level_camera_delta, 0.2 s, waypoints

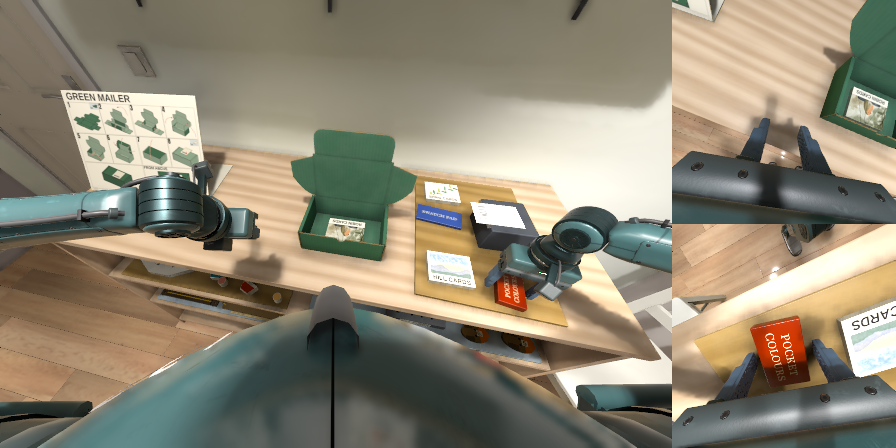R 402 489 225, 1 100 -1, -93 2 36, 76. L -196 374 295, 1 87 50, 100 0 -1, 40. Base. Head -1 49. Camera 513, 0 76 65, 100 0 0

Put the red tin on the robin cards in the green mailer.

R500500500500500500497 B500500500
